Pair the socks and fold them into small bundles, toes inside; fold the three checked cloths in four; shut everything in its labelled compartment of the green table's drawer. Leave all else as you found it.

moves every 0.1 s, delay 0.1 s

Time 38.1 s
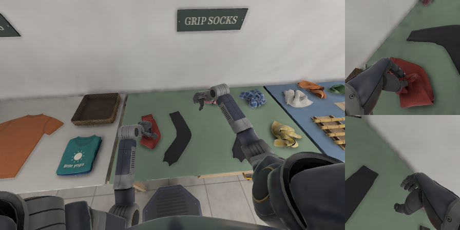C552 R545643382500600500470500595052t515513624i521581626m504580625r487581622l472583609e584613289 L463663339500600500478500402000t515462625i522448626m505449625r488453622l473451609e457633240

R520499501 L500508504501499500500
R509499500
hold
hold
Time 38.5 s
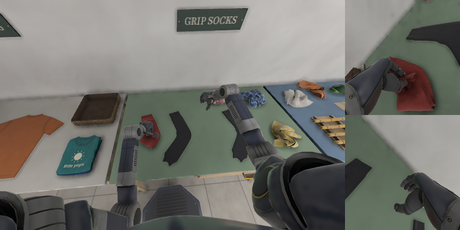C552 R554643383500600500470500595052t515513624i521581626m504580625r487581622l472583609e586612287 L463666342500600500480500402000t515462625i522448626m505448625r488453622l473451609e458633241

hold
hold
R497499499 L499500500
L498500500
L498499499
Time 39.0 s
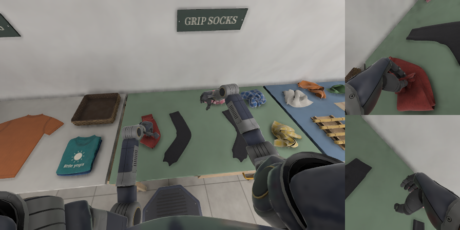C552 R554643383500600500470500595052t515513624i521581626m504580625r487581622l472583609e586612288 L463666342500600500480500402000t515462625i522448626m505448625r488453622l473451609e458633241

hold
hold
L500500499
Lt503472487i498514493m499505496r500497500l499496501
L500499500t501491495i499500498m499495499r499489501l498488501
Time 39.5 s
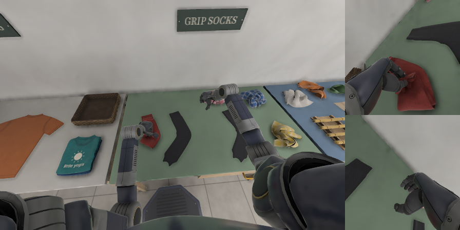C552 R553643383500600500470500595052t515513624i521581626m504580625r487581622l472583609e586612288 L463666342500600500480500402000t515462625i522447626m505448625r488453622l473451609e458633241

Lt500508499i500488500m499489499r500486500l499482500
Lt501513500i500488499m500488500r500483501l500484499
Lt501515501i500487499m500488500r501490499l501491499
Lt500508501i500494500m500494501r500494499l501495500
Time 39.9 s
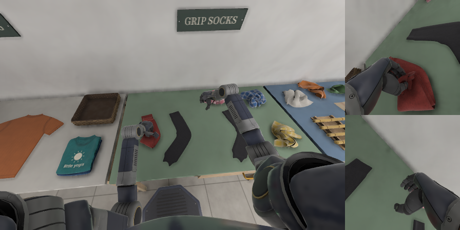C552 R553643383500600500470500595052t515513624i521581626m504580625r487581622l472583609e586612288 L463666342500600500480500402019t515470624i521436625m504436625r487436622l472433609e458633242

Lt500502500l501498500
hold
Lt500499500i500501500
hold
L499499500
hold
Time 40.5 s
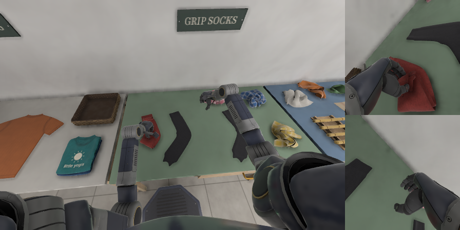C552 R553643383500600500470500595052t515513624i521581626m504580625r487581622l472583609e586612288 L463666342500600500480500402027t515474624i521432625m504432625r487433621l473430609e458633242

L500499500
hold
hold
hold
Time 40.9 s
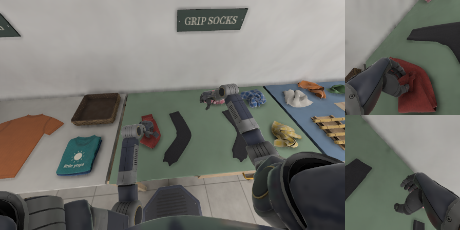C552 R553643383500600500470500595052t515513624i521581626m504580625r487581622l472583609e586612288 L463666343500600500480500402027t515474624i521433625m504432625r487433621l473430609e459633242

L500494499t500508500i500492500m500492500r500491500l500491500
L499487499t500509500i500491500
L499482500i500493500m500493500
L500481501500499500500
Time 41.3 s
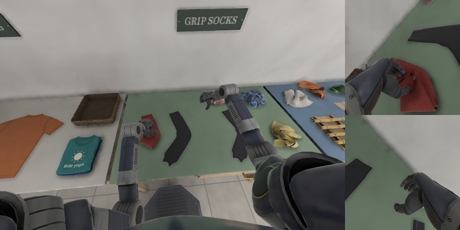C552 R553643383500600500470500595052t515513624i521581626m504580625r487581622l472583609e586612288 L463662343500600500480500402041t515481624i521425625m504425625r487425621l473422609e460632243

L499483502500497500500
L498487505500495500500
L495491515500491500500e521492519
L492494525500488500500e527487527
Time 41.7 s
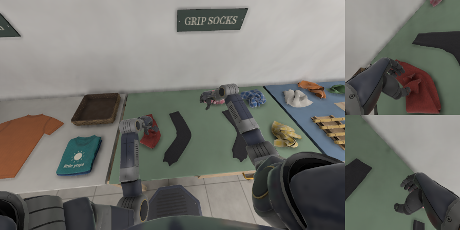C552 R553643383500600500470500595052t515513624i521581626m504580625r487581622l472583609e586612288 L463656345500600500486500401044t515483624i521424625m504424626r487424621l473421609e464631246

L490495532500486500500
L489497535500486500500
L489500534500486500500
L490503532501487500500
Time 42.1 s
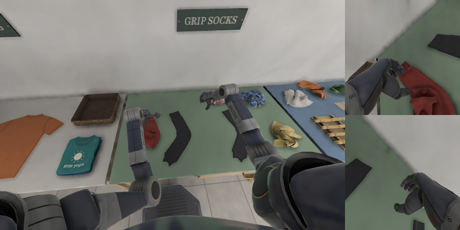C552 R553643383500600500470500595052t515513624i521581626m504580625r487581622l472583609e586612287 L458654360500600499506499400044t515483624i521424625m504424626r487424621l473421609e474625259

R499499498 L491509530501487500500
L492514528501488501500
L494514522501490501500
L496511516501493500500
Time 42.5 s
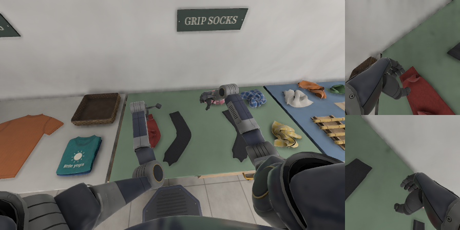C552 R553643383500600500470500595052t515513624i521581626m504580625r487581622l472583609e586612287 L455659373500600499525499403044t515483624i521424625m504424626r487424621l473421609e477618271

L498506508501496500500
L498502501
hold
hold
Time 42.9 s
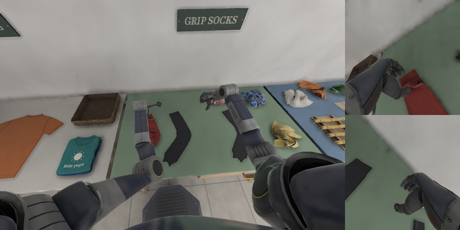C552 R553643383500600500470500595052t515513624i521581626m504580625r487581622l472583609e586612287 L454661376500600500530500405044t515483624i521424625m504424626r487424621l473421609e477616275

L500503499t500498500i500501500m500501500r500501500l500501500
L500507499t500499500
L500510499t500499500
L500511499m500501500
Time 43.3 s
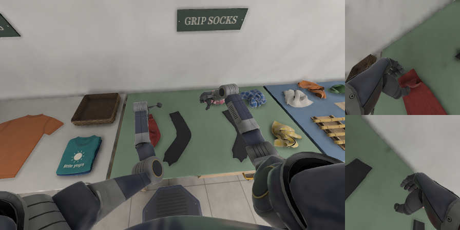C552 R553643383500600500470500595052t515513624i521581626m504580625r487581622l472583609e586612287 L454663376500600500530500405042t515482624i521425625m504424626r487424621l473422609e476616274

L499511499
L499512499
L499510499
L500507499
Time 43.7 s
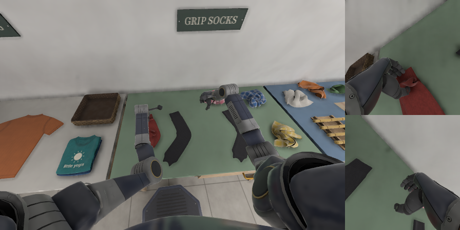C552 R553643383500600500470500595052t515513624i521581626m504580625r487581622l472583609e586612287 L454669376500600500530500405042t515482624i521425625m504425625r487425621l472422609e475617274

L500503499
hold
hold
L500502497t500496500i500504500m500505500r500504500l500504500
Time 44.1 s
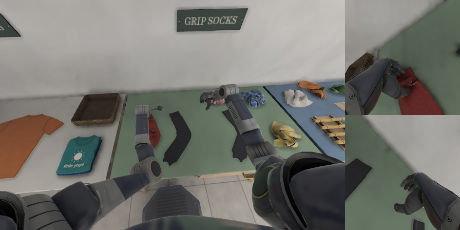C552 R553643383500600500470500595052t515513624i521581626m504580625r487581622l472583609e586612288 L454670377500600500530500405042t515482624i521425625m504425625r487425621l472422609e475617274

L500502496t500495500i500505500l500505500
L500502496i500505500m500505500r500504500l500505500
L500502496t500496500i500505500m500505500r500504500l500505500
L500502495t500496500i500505500m500505500r500504500l500505500e503500498
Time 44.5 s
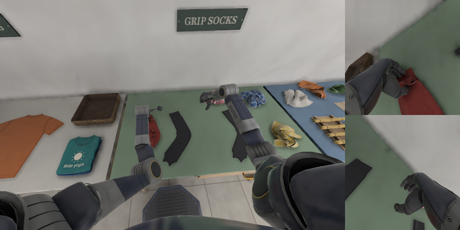C552 R553643383500600500470500595052t515513624i521581626m504580625r487581622l472583609e586612288 L455669376500600500530500405033t515478624i521430625m504431626r487429621l472427609e475618274

L500502495t501496500i500505500m500506500r500504500l500505500
L500502496t500496500i500506500m500506500r500504500l500505500
L500502495t500496500i500506500m500506500r500504500l500505500
L500502495t500496500i500506500m500506500r500504500l500505500
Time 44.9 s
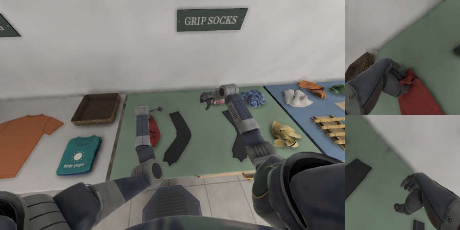C552 R553643383500600500470500595052t515513624i521581626m504580625r487581622l472583609e586612287 L455669375500600500530500405022t515474624i521437626m504438626r487434621l472434609e476618273

L500502495t500496501i500506500m500506500r500504500l500505500
L500503495t500496501i500506500m500506500r500504500l500505500
L500503495t500496500i500507499m500506499r500504500l500505500
L500503495t500494499i500507499m500507499r500504500l500505500
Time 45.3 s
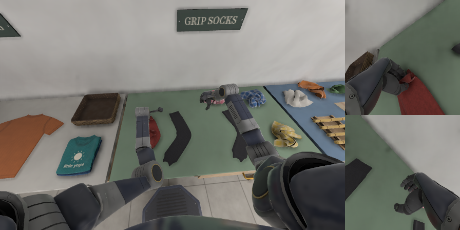C552 R553643383500600500470500595052t515513624i521581626m504580625r487581622l472583609e586612288 L455669373500600501530501405010t515469625i521443626m504444626r487439621l472440609e476619271

L500503495t500494499i500507499m500506499r500504500l500506500
L500503495t500495500m500506499r500504500l501506500
L501503495t500499500i500507498m500506499r500504500l501506500
L500503495t501491498i499507498m500504498r500510500l501505500
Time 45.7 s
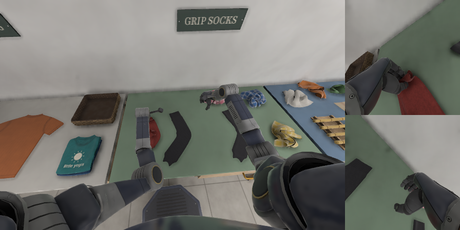C552 R553643383500600500470500595052t515513624i521581626m504580625r487581622l472583609e586612287 L456669372500600501530501405005t515467625i522446626m504448627r487444621l472447609e476619270

Lt502478492i498514495m501508496
Lt504467486i497519492m501511494
Lt504465484i498521491m501512494
Lt504465484
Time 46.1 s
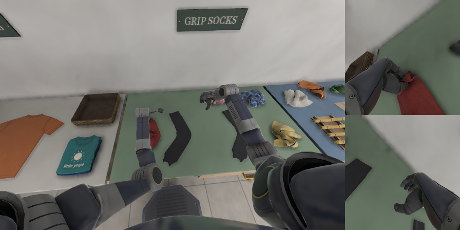C552 R553643383500600500470500595052t515513624i521581626m504580625r487581622l472583609e586612288 L456669372500600501530501405003t515466625i522449626m503448626r487453621l473451609e476620269

L499501497i497520491m502512494
L499499497t505464484i499520491m503512494
L499495497
L500490496
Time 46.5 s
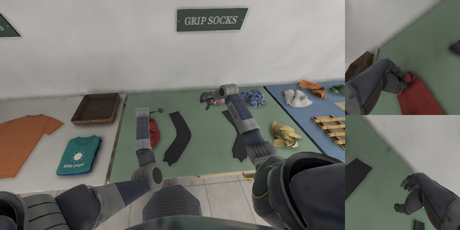C552 R553643383500600500470500595052t515513624i521581626m504580625r487581622l472583609e586612287 L456669372500600500530500405002t514466625i520449626m503449626r487453621l473451609e476620269

L501487496i498521490m500513493
L501487495501501500500
L501488494503502501500
L501488492503502501500t503464483
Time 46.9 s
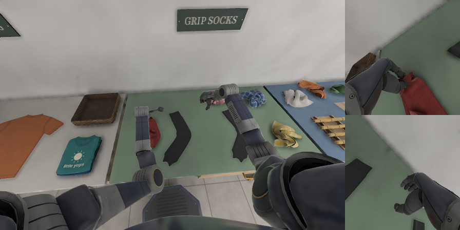C552 R553643383500600500470500595052t515513624i521581626m504580625r487581622l472583609e586612287 L457664370500600502529502404001t516466625i522449626m509449626r487453621l473451609e477620268

L502488492502502500500
L502489491502502500500
L502490490503502501500
L502491489503502501500
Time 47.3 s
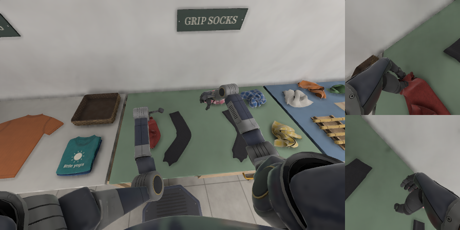C552 R553643383500600500470500595052t515513624i521581626m504580625r487581622l472583609e586612287 L458659367499600506526506404001t516465625i522449626m509449627r487453621l473451609e476622263

L502492490502502500500
L501494491501502500500
L500496494
hold
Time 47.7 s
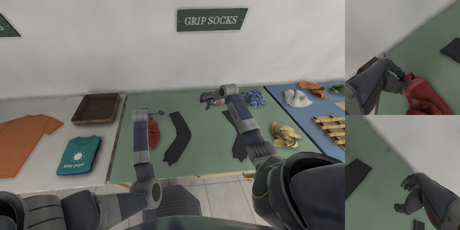C552 R553643383500600500470500595052t515513624i521581626m504580625r487581622l472583609e586612287 L459656363498600509523509403001t516465625i522449626m509449627r487453621l473451609e475625258

hold
hold
L500497494502501500500
L501495489504503501500e496506486
L501493484506504501500
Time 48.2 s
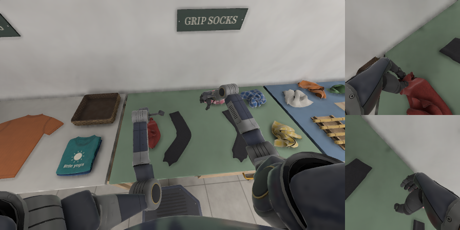C552 R553643383500600500470500595052t515513624i521581626m504580625r487581622l472583609e586612287 L459655362498600509522510403001t516465625i522449626m509449627r487453621l473451609e474625257

L501493481507505501500
L501494479507506501500
L501496478508507501500
L500499478508507501500i496521490
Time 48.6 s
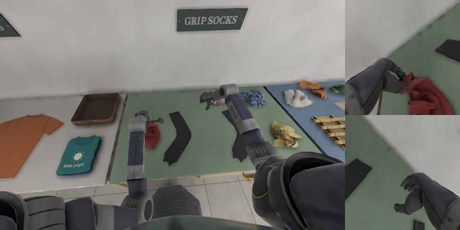C552 R553643383500600500470500595052t515513624i521581626m504580625r487581622l472583609e586612287 L459652355497598519515520403001t517465625i522449626m509449627r487453621l473451609e466631245

L500501478509507501500
L500504478510507500500
L500506478510507500500
L499508479510507500500
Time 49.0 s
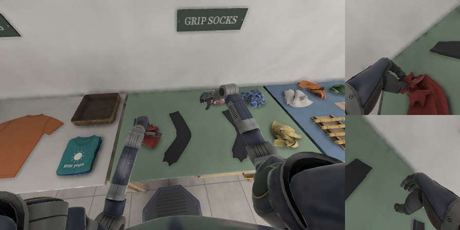C552 R553643383500600500470500595052t515513624i521581626m504580625r487581622l472583609e586612288 L460653347498594533504533406001t517465625i522448626m509449627r487453621l473451609e440634232

L499511479510506500500m496513493
L499512480509506499500
L500513482508505499500e480488480
L499515484508505499500
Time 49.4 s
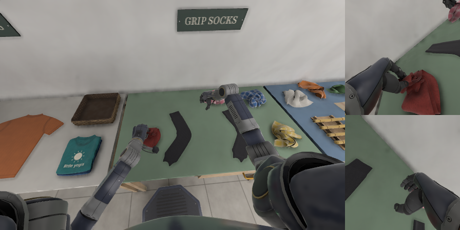C552 R553643383500600500470500595052t515513624i521581626m504580625r487581622l472583609e587612288 L460657338502588547495547412001t517465625i522448626m509449627r487453621l473451609e418627223

L498515486507505499500
L498513489506503499500
L499511492504502500500
L500506495502502500500
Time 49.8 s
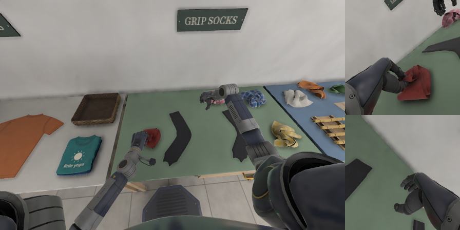C552 R553643383500600500470500595052t515513624i521581626m504580625r487581622l472583609e587612288 L459663333507583556491556418001t517465625i522448626m509449627r487453621l473452609e419625213

L500502498
hold
hold
hold
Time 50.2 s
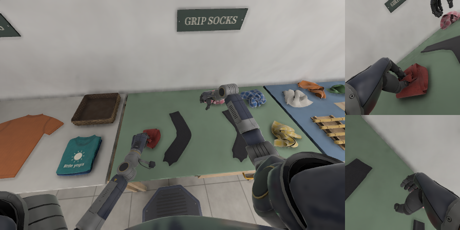C552 R553643383500600500470500595052t515513624i521581626m504580625r487581622l472583609e586612288 L460665332508582557489558419001t517465625i522448626m509449627r487453621l473452609e421625211

L500499498t502465484
L500498497t501471487i497516492m496510494r500497501l499497500
L499498496t499488495i499500499m496498498r500493500l498491501
L499498497t498505499i498489499m496487498r499483501l499484501
L499498497t498510500i497486500m499486499r500486500l500486500
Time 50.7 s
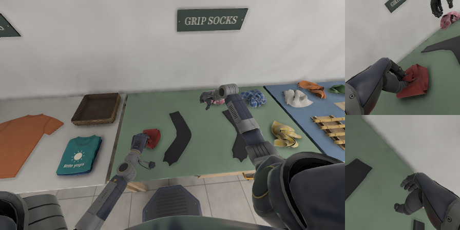C552 R553643383500600500470500595052t515513624i521581626m504580625r487581622l472583609e586612288 L459664331508582557489557419002t517464624i525447626m505447627r487450622l472448610e421624211

L499498497t498513501i498485499m499486499r501492499l501490499
L499498497t499508501i499493500m500494500r501493500l501494499
L500498497t500503500l501495499
L500498496i500502500m500501500l500497500
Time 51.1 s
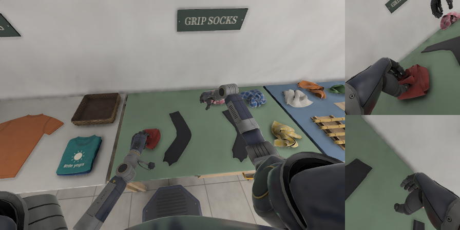C552 R553643383500600500470500595052t515513624i521581626m504580625r487581622l472583609e586612288 L459663330508582557489558419028t515474624i521431626m504432625r488436621l472433609e420624210

L499498496t500499500
L499498498
L500499499
hold
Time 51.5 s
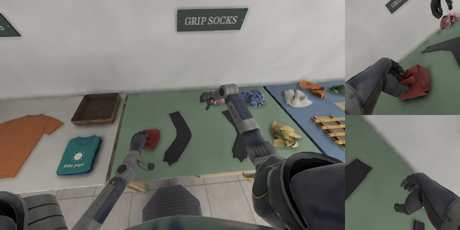C552 R553643383500600500470500595052t515513624i521581626m504580625r487581622l472583609e586612288 L459663330508582557489558419026t515473624i521433626m504432625r488432622l472430609e419623209

hold
L499495497499500500500t500506500i500495500m500495500r500495500l500495500
L498490495498501500500
L498485493497502501500
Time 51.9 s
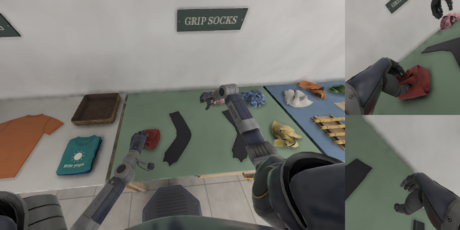C552 R553643383500600500470500595052t515513624i521581626m504580625r487581622l472583609e586612288 L459661329508582556489557418031t515476624i521430626m504430625r488430622l472427609e418623209

L498482491495502501500
L499482491495502501500
L500484491495502501500
L501488491495502501500
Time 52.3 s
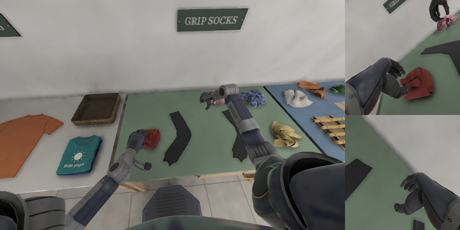C552 R553643383500600500470500595052t515513624i521581626m504580625r487581622l472583609e587612288 L458654326508586550486551415036t515479624i521428626m504427625r488427622l472425609e406618213

L501492492495503501500
L502495492495503501500e482490514
L506496492495504502500
L509496492495504502500
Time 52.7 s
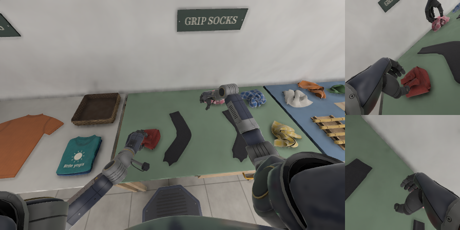C552 R553643383500600500470500595052t515513624i521581626m504580625r487581622l472583609e587612288 L459651322509590542481543412037t515479624i521428626m504427625r488427622l472425609e397613218

L511497492495504502500
L515497492495504502500
L517497493495503502500
L521497493495503502500
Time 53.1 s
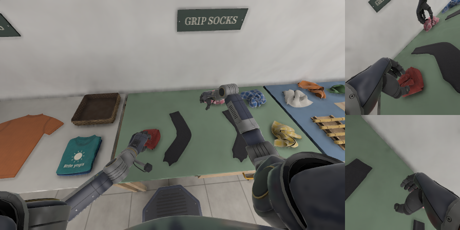C552 R553643383500600500470500595052t515513624i521581626m504580625r487581622l472583609e587612288 L465650319508593535474536410037t515479624i521428626m504427625r488427622l472425609e394612224

L523497493495504502500
L526497493495504501500e523519508
L528498493495504501500e535526500
L531498494495504502500e542527499
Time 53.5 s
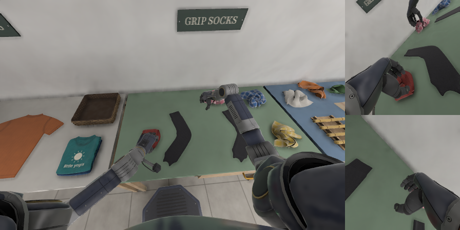C552 R553643383500600500470500595052t515513624i521581626m504580625r487581622l472583609e587612288 L476649315508596527469528409037t515479624i521428626m504427625r488427622l472425609e400618230

L534498494495504502500e544525504
L536498494495504502500e547522505
L538498495495504502500e549519506
L540497495496503502500
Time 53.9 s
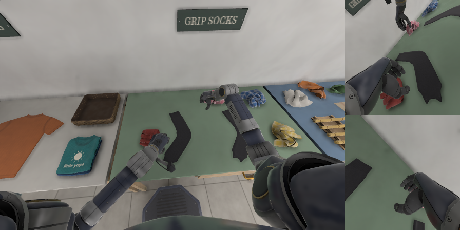C552 R553643383500600500470500595052t515513624i521581626m504580625r487581622l472583609e586612288 L491648313506598519462520410037t515479624i521428626m504427625r488427622l472425609e419629231

L543498494495504502500
L545499494495504502500
L547499495495504502500
L549498496495504501500
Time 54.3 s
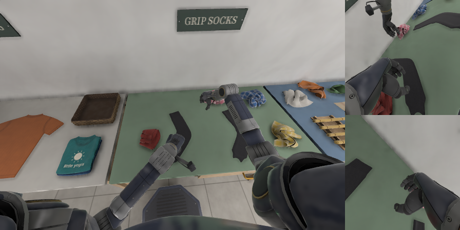C552 R553643383500600500470500595052t515513624i521581626m504580625r487581622l472583609e586612288 L510648311503599511457511411037t515479624i521428626m504427625r488427622l472425609e441634235

L551498496495503501500
L551499496496503502500
L550499496496504501500
L542499497497503501500
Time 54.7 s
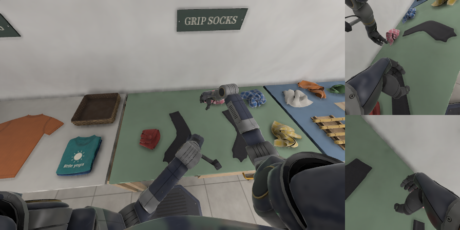C552 R553643383500600500470500595052t515513624i521581626m504580625r487581622l472583609e586612288 L533648309501600503451503413037t515479624i521428626m504427625r488427622l472425609e463632238

L530499498498502501500
L515499498
hold
L499499498500500499500
